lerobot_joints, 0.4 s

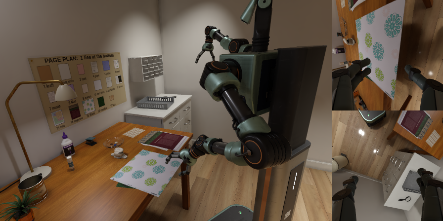R joints 103 6 15 7 -113 -65, 690 -274 517, 10 13 -99, 46 88 16, 126, tips 0 -75 146, 12 74 147, -12 74 147. L joints -63 12 134 -36 -44 65, 226 350 54, 58 37 -72, -61 -39 -69, 75, tips 0 47 146, 12 -46 147, -12 -45 147. Torso joints 715. Base. Camera -435 744 640, 83 -46 -33, -50 -86 -6
{"right_j1.pos": 103.0, "right_j2.pos": 5.9, "right_j3.pos": 15.5, "right_j4.pos": 7.0, "right_j5.pos": -113.0, "right_j6.pos": -65.1, "right_grip.pos": 100, "right_thumb_x.pos": 0.0, "right_thumb_y.pos": -74.9, "right_thumb_z.pos": 145.6, "right_index_x.pos": 11.5, "right_index_y.pos": 73.6, "right_index_z.pos": 146.7, "right_middle_x.pos": -11.5, "right_middle_y.pos": 73.6, "right_middle_z.pos": 146.7, "left_j1.pos": -63.0, "left_j2.pos": 12.1, "left_j3.pos": 134.3, "left_j4.pos": -36.0, "left_j5.pos": -43.5, "left_j6.pos": 65.5, "left_grip.pos": 60, "left_thumb_x.pos": 0.0, "left_thumb_y.pos": 47.3, "left_thumb_z.pos": 146.0, "left_index_x.pos": 11.5, "left_index_y.pos": -45.5, "left_index_z.pos": 146.8, "left_middle_x.pos": -11.5, "left_middle_y.pos": -44.9, "left_middle_z.pos": 146.8, "t1.pos": 715.1, "forward.pos": 0.0, "left.pos": 0.0, "turn_left.pos": 0.0}

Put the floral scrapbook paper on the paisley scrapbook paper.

{"right_j1.pos": 103.0, "right_j2.pos": 5.9, "right_j3.pos": 15.5, "right_j4.pos": 7.0, "right_j5.pos": -113.1, "right_j6.pos": -65.1, "right_grip.pos": 100, "right_thumb_x.pos": 0.0, "right_thumb_y.pos": -74.9, "right_thumb_z.pos": 145.6, "right_index_x.pos": 11.5, "right_index_y.pos": 73.6, "right_index_z.pos": 146.8, "right_middle_x.pos": -11.5, "right_middle_y.pos": 73.6, "right_middle_z.pos": 146.8, "left_j1.pos": -63.4, "left_j2.pos": 12.0, "left_j3.pos": 133.9, "left_j4.pos": -36.6, "left_j5.pos": -43.0, "left_j6.pos": 66.2, "left_grip.pos": 60, "left_thumb_x.pos": 0.0, "left_thumb_y.pos": 46.7, "left_thumb_z.pos": 146.0, "left_index_x.pos": 11.5, "left_index_y.pos": -45.9, "left_index_z.pos": 146.8, "left_middle_x.pos": -11.5, "left_middle_y.pos": -45.3, "left_middle_z.pos": 146.8, "t1.pos": 715.1, "forward.pos": 0.1, "left.pos": 0.0, "turn_left.pos": 0.0}
